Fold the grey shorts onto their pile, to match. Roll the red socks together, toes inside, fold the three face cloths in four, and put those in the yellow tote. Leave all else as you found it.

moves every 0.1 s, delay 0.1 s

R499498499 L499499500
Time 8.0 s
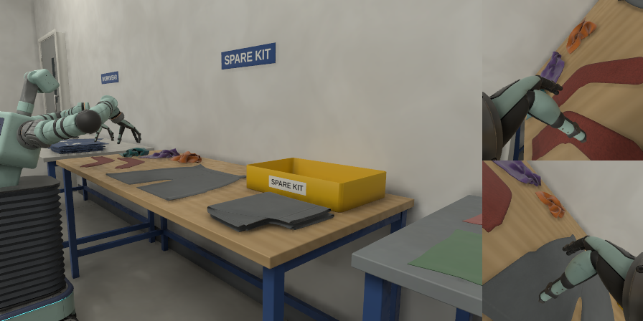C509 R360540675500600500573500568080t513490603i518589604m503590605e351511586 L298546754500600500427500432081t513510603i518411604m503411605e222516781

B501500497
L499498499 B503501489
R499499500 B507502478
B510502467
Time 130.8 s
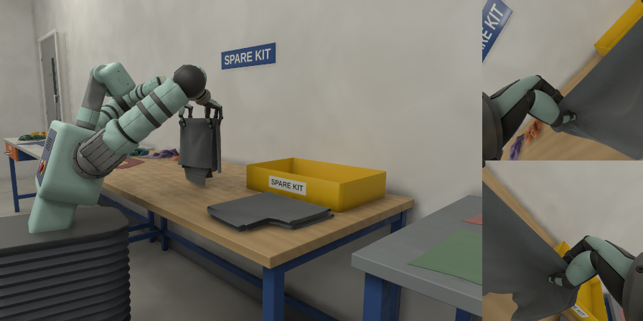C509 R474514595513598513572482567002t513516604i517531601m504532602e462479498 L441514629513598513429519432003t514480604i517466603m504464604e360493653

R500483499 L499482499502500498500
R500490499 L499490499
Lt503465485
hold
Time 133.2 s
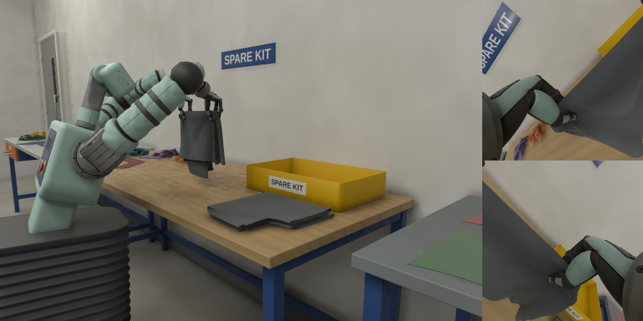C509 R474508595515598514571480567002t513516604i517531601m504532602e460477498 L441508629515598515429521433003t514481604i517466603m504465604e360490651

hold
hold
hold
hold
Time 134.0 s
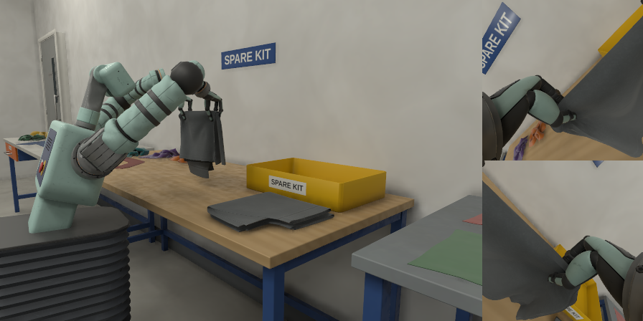C509 R474508595515598514571480567002t513516604i517531601m504532602e460477498 L441508629515598515429521433003t514481604i517466603m504465604e360490651

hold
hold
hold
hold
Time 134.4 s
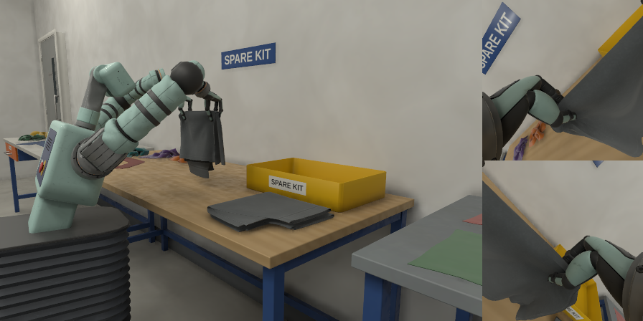C509 R474508595515598514571480567002t513516604i517531601m504532602e460477498 L441508629515598515429521433003t514481604i517466603m504465604e360490651

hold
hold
B501500498
B502500491
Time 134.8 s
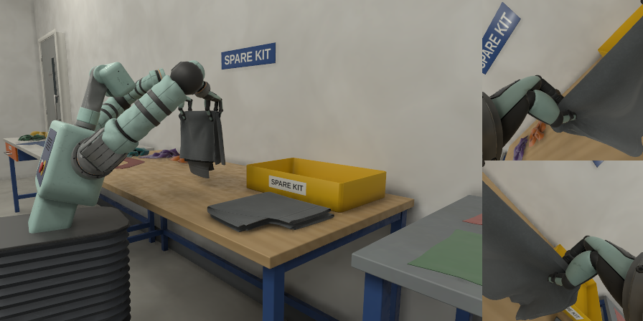C509 R474508595515598514571480567002t513516604i517531601m504532602e460477498 L441508629515598515429521433003t514481604i517466603m504465604e360490651

B504501480
R500499498 B507501468
B509502457
B511502447
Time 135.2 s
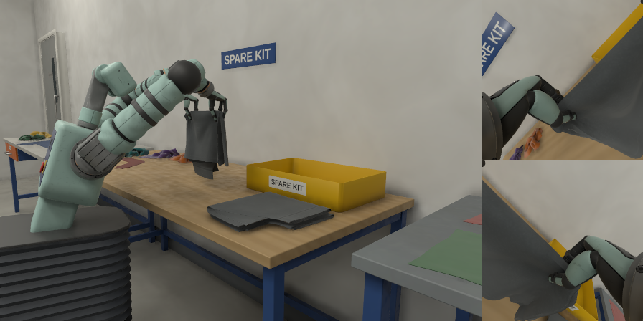C509 R479508588516598513575480563002t513516604i517531601m504532602e460477493 L448508625516598514425521437003t514481604i517466603m504465604e369491651

B513502439
B515502433
B516503428
B516503425
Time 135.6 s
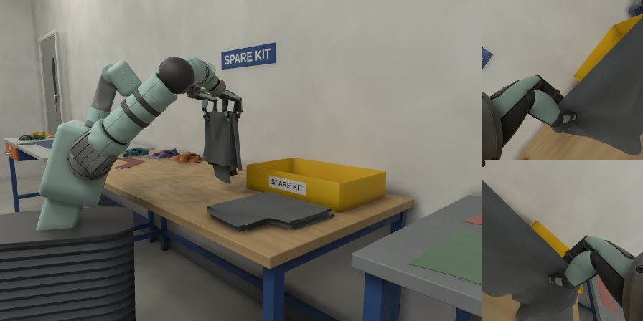C509 R495508563518598510586480546002t513517604i517531601m504532602e457477476 L473508606518598510414521454003t514481604i517466603m504465604e396491649

B517502423
B517502423
B516502425
B515502429
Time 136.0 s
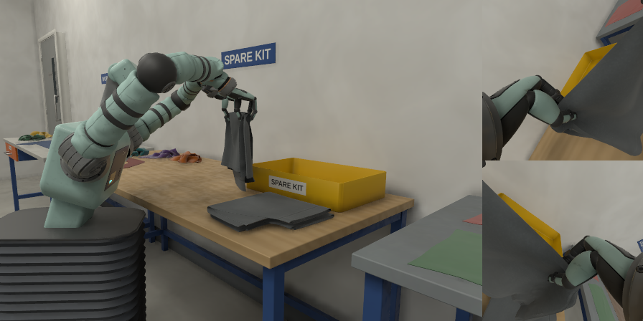C509 R507509532519598505595480525002t513517604i517532601m504532602e449477456 L494508578520598506405521475003t515481604i517465603m504465604e430490638

B514503436
B513503443
B511502451
B508501461
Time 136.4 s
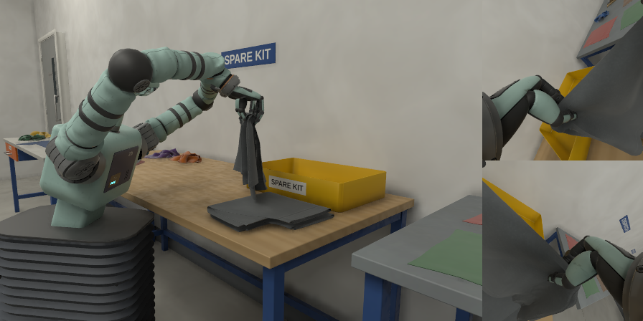C509 R510508505520598502598480506002t514517604i517532601m504532602e439477441 L507508553521598502402521493003t515480604i517465603m504465604e456490623

B506501472
B504501483
hold
hold
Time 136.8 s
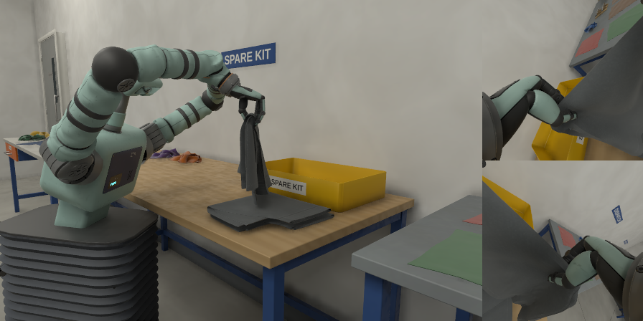C509 R510508494520598500598480499002t514517604i517532601m504532602e433477434 L511508542521598500402521501003t515480604i517465603m504465604e467490614

hold
hold
hold
hold
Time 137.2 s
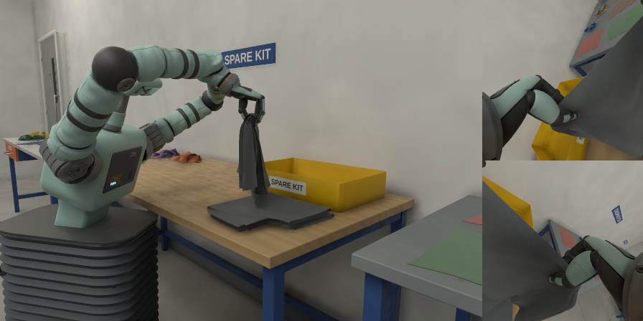C509 R510508495520598500598480499002t514517604i517532601m504532602e433477434 L510508542521598500402521501003t515480604i517465603m504465604e467490614

hold
R498498500
L498498500
hold
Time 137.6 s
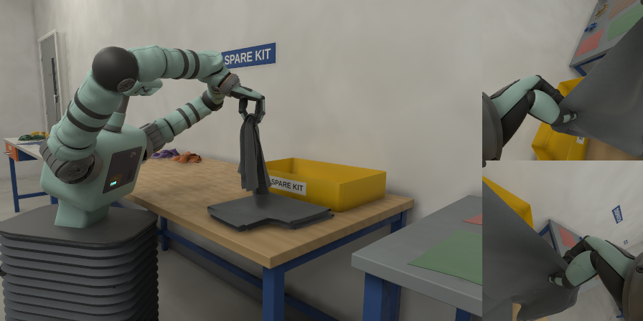C509 R510508495520598500598480499002t514517604i517532601m504532602e433477435 L510508542521598500402521501003t515480604i517465603m504465604e467490614

hold
hold
hold
hold
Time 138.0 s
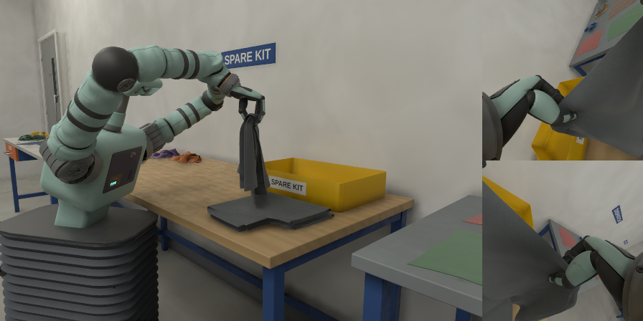C509 R510508495520598500598480499002t514517604i517532601m504532602e433477435 L510508542521598500402521501003t515480604i517465603m504465604e467490614

hold
hold
hold
hold
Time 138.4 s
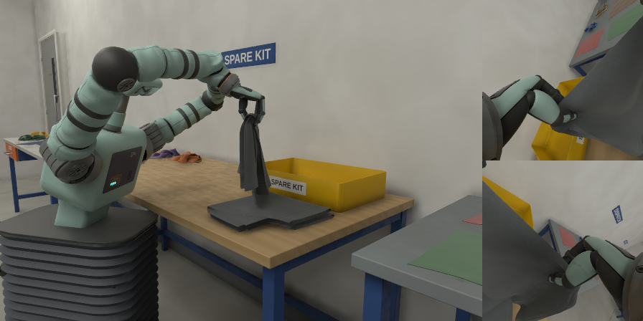C509 R510508495520598500598480499002t514517604i517532601m504532602e433477435 L510508542521598500402521501003t515480604i517465603m504465604e467490614

hold
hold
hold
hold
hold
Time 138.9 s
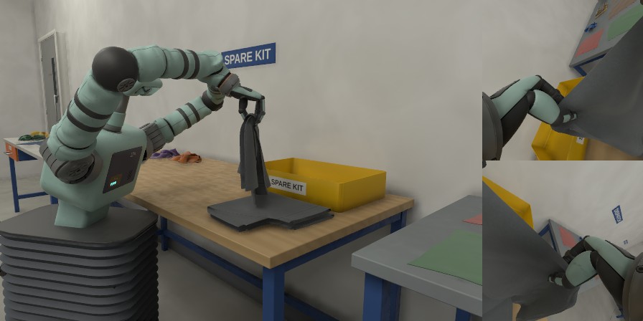C509 R510508495520598500598480499002t514517604i517532601m504532602e433477435 L510508542521598500402521501003t515480604i517465603m504465604e467490614

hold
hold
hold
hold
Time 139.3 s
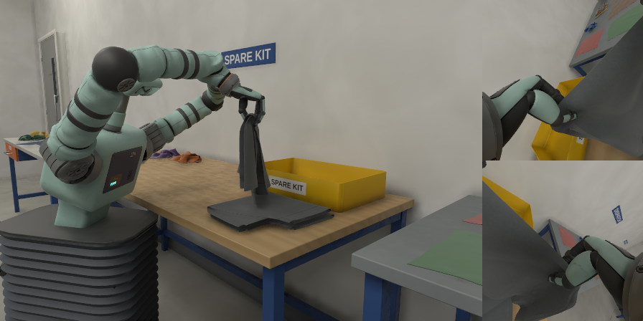C509 R510508495520598500598480499002t514517604i517532601m504532602e433477435 L510508542521598500402521501003t515480604i517465603m504465604e467490614

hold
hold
R500498497500502500500 L504498498500502499500
R502498495500504499500 L510498495501504499500
R505498492500506499500 L516498493501506498500
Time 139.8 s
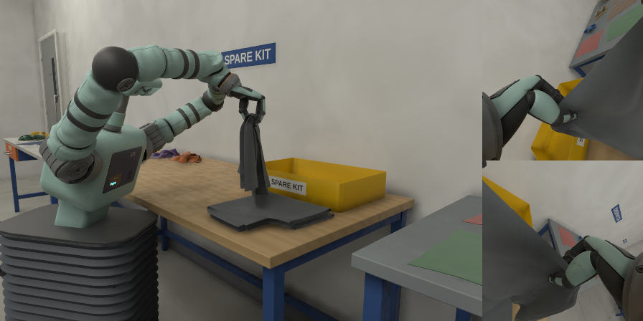C509 R510508494520598500598480497002t514517604i517532601m504532602e433477435 L512508542522598500402522503003t515480604i517465603m504465604e468491614

R506498490500508499500 L521498491501508497500
R506497490499509499500 L523499489501510497500
R506498489499509499500 L523499489501510497500
R506498490500509498500 L522498489501509497500
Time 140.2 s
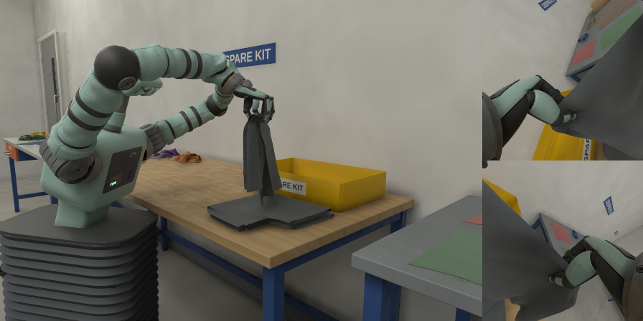C509 R513508490521598497597478487002t514517604i517532601m504532602e433476436 L520508538524597499404524513003t516480604i517465603m504465604e472496611

R506498489500509498500 L522498488501509497500
R506498489499509499500 L522498487501510496500
R506497489499509499500 L521498487501510496500
R506498490499509498500 L520499487501509497500
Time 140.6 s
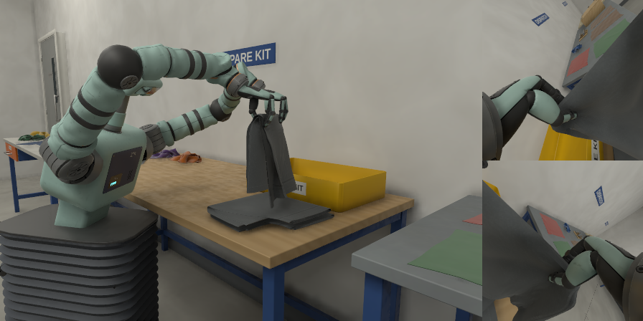C509 R517508485523597493593476473002t514517604i517532601m504532602e434475438 L532508531528596497408527529002t516480604i517465603m504465604e476501606

R506498489500509498500 L520499486501509497500
R506498489500509499500 L519498485501509496500
R505498490499509499500 L518498484501509496500
R505499490499509499500 L518499483501509496500
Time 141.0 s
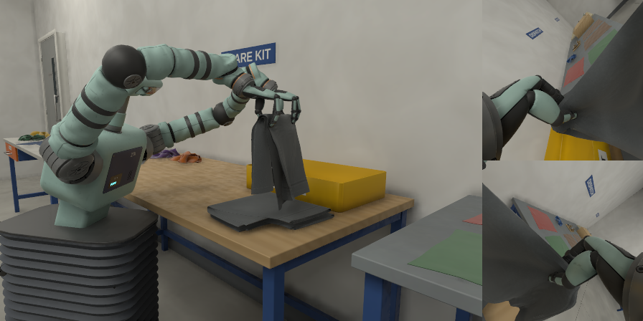C509 R521508481523597490588475460002t514517604i517532601m504532602e435475441 L541508525530595495414530541002t517480604i517465603m504465604e480504600

R506499490499509499500 L518499483501509496500
R506499491499509499500 L518499483501509497500
R506500491499509499500 L517500482500510497500
R506501491499509499500 L517500482500510496500
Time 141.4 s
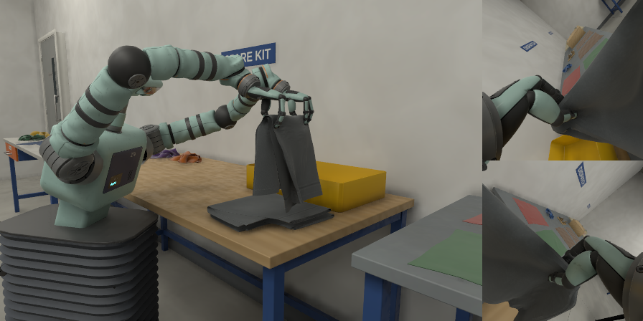C509 R524509477523596486581473449002t514517604i517532601m504532602e437475445 L550509517533594492422532553002t517480604i517464603m504465604e482507591

R506501491499509499500 L517501482500509496500
R506501491499509498500 L517501482500509496500
R506501491499509498500 L517500482500509496500
R506501492499508499500 L516500481501509497500
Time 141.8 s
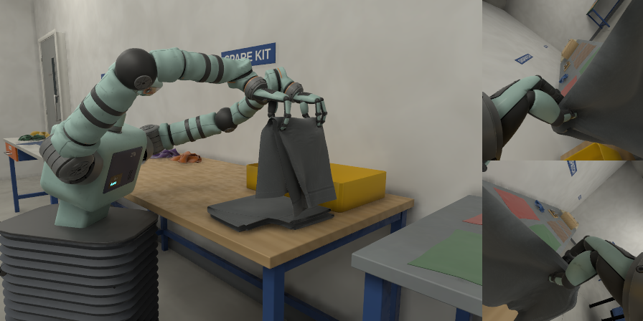C509 R527510473522596482574471439002t514517604i517532601m504532602e439475449 L557510510535593488430535563002t517480604i517464603m504466604e483509581

R505501492499508499500 L516501482501509497500
R503501493499507499500 L513501485500507497500
R502500495499505499500 L508500490500505497500
L502500496
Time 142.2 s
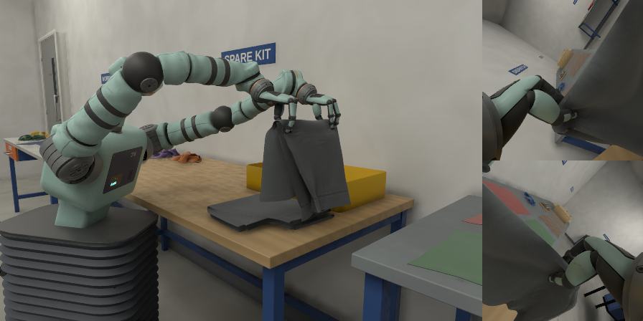C509 R531511469521595478566470431002t514517604i517532601m504532602e442477453 L565511501536592484441536572002t518479604i518464603m504466604e481508566

R499498500500501500500
hold
hold
hold
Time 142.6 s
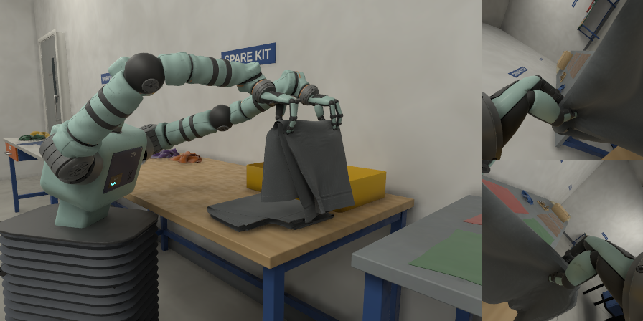C509 R531511469520595477564469430002t514517604i517532601m504532602e443477454 L566511501537591483442537573002t518479604i518464603m504466604e480507562

L496498501
hold
hold
hold
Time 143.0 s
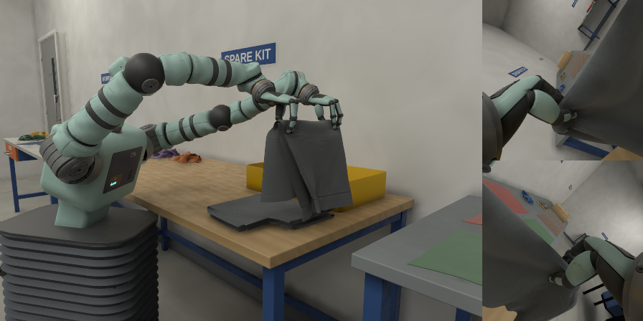C509 R531512469520595477564469430002t514517604i517532601m504532602e443477454 L566511500537591483442537573002t518479604i518464603m504466604e480507562

hold
hold
hold
hold
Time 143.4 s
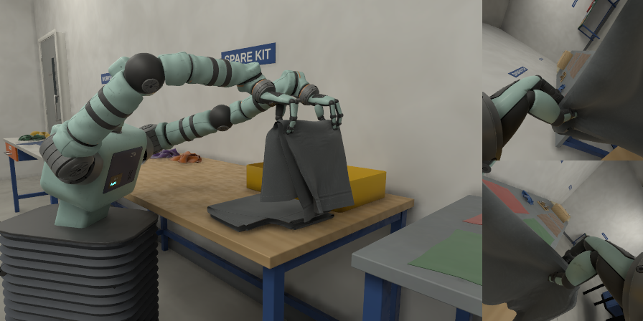C509 R531512469521595477564469430002t514517604i517532601m504532602e443477454 L566511500537591483442537573002t518479604i518464603m504466604e480507562

hold
hold
hold
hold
